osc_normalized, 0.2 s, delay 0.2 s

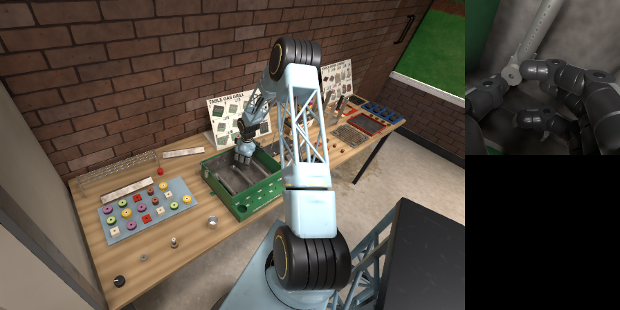R 517 -529 45, 2 -14 -99, -16 98 -14, 37, tips 0 -55 175, 30 -15 154, 0 6 175, -30 -20 145. Base. Camera 106 316 947, 37 -63 -68, -82 -57 9

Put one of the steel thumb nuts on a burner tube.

[-0.092, -0.069, 0.000, 0.000, 0.000, 0.000, 0.53, 0.000, -0.035, 0.003, 0.000, 0.000, 0.000, 0.000, 0.000, 0.000, 0.000, 0.000, 0.000, 0.001, 0.000, -0.001]
